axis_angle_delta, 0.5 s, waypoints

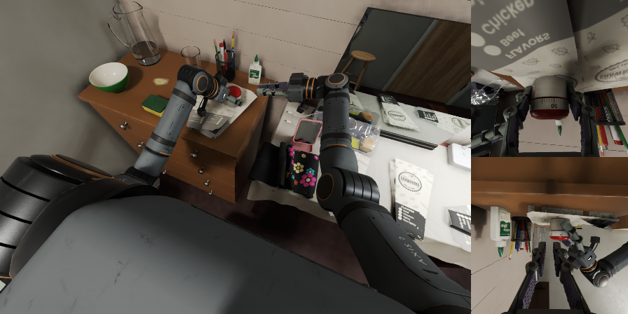R 624 144 97, 0 94 -34, -100 0 0, 14. L 591 248 45, 63 -23 -74, 34 94 0, 61. Camera 114 28 544, 43 19 -88, 40 -92 0

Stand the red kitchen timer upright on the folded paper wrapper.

right position: 0.0 0.0 -0.1; rotation: 0.42 0.85 -0.33 0.5
left position: 0.0 0.0 0.0; rotation: -0.63 0.00 0.77 0.3; gripper: 7.6
